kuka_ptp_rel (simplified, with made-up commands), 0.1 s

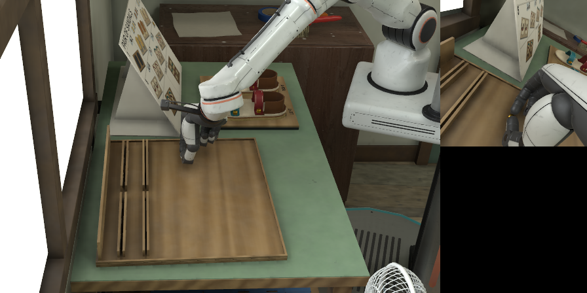R joints -57 53 70 -64 90 117, 538 470 11, 17 7 -98, 39 -92 0, 0, tips 24 52 154, 26 79 157, 9 62 105, -14 57 93, -30 55 84. Torso joints 533. Base. Camera 86 1765 923, 23 -81 -54, -96 -29 4

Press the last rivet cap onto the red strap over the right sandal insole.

SET_thumb({thumb_x 0.4, thumb_y 2.0, thumb_z -0.9})
SET_index({index_x 0.6, index_y -1.1, index_z -0.5})
SET_middle({middle_x 0.0, middle_y 0.0, middle_z -1.5})
SET_ring({ring_x 0.0, ring_y 0.0, ring_z -1.2})
SET_little({little_x 0.0, little_y 0.0, little_z -1.5})
